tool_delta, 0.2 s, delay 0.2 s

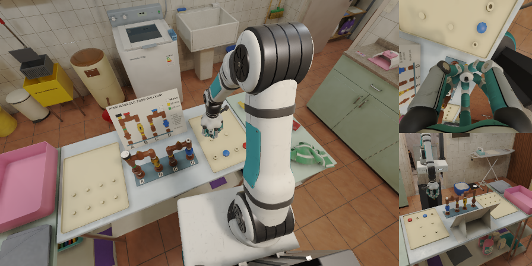R 60 734 511, 1 100 1, -22 1 -98, 22, tips 0 -18 147, 20 -5 146, 12 17 146, -11 14 146, -16 -5 146. Base. Camera 978, 0 82 57, 100 0 0

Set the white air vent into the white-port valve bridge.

R429530448499500465485t500515492i480504489m488483488r512486490l519505488
